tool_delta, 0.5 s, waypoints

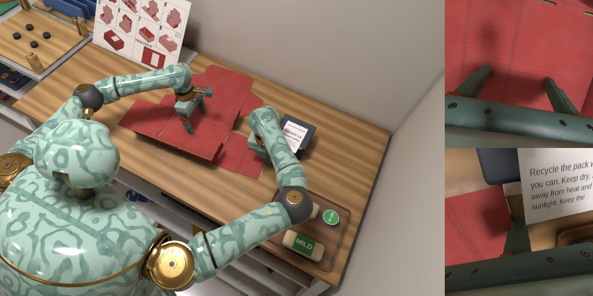R 203 987 607, 20 98 -9, 89 -22 -40, 0. L -46 983 773, 28 95 -12, -41 0 -91, 95. Base. Camera 1821, 4 83 55, 100 -5 0

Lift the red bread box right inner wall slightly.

R500494484490500500500 L498499510500500499501 B500500500
